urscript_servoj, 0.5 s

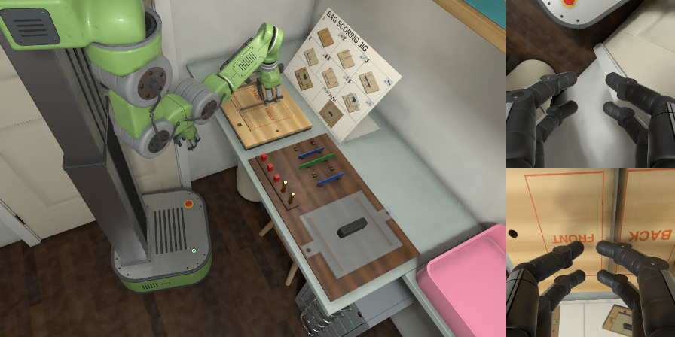R joints -40 -3 72 35 37 -119 -25, 475 111 964, 14 4 -99, -24 97 1, 12, tips 19 -14 147, 18 14 146, -18 14 146, -18 -14 147. L joints 6 -35 12 78 153 64 130, 169 242 600, -2 13 -99, -84 54 9, 29, tips 18 23 147, 18 -22 147, -18 -22 147, -18 23 147. Torso joints 778. Base. Camera 166 -769 1817, 18 55 -81, 98 -20 8
servoj([-0.6898, -0.0539, 1.2645, 0.6152, 0.6512, -2.0813, -0.4282]) # right
rq_move(230) # right
set_thumb([0.019, -0.014, 0.147]) # right
set_index([0.018, 0.014, 0.146]) # right
set_middle([-0.018, 0.014, 0.146]) # right
set_ring([-0.018, -0.014, 0.147]) # right
servoj([0.1032, -0.6158, 0.2009, 1.3549, 2.6726, 1.1138, 2.2629]) # left
rq_move(196) # left
set_thumb([0.018, 0.023, 0.147]) # left
set_index([0.018, -0.022, 0.147]) # left
set_middle([-0.018, -0.022, 0.147]) # left
set_ring([-0.018, 0.023, 0.147]) # left
set_torso([0.778])
set_base([0.000, 0.000, 0.0000])

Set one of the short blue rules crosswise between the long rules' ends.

servoj([-0.6081, -0.4255, 1.2933, 1.0431, 0.3941, -1.7709, -0.6793]) # right
set_thumb([0.019, -0.015, 0.146]) # right
servoj([0.1022, -0.6153, 0.2009, 1.3546, 2.6718, 1.1142, 2.2643]) # left
set_thumb([0.018, 0.023, 0.146]) # left
set_index([0.018, -0.023, 0.146]) # left
set_middle([-0.018, -0.023, 0.146]) # left
set_ring([-0.018, 0.023, 0.146]) # left
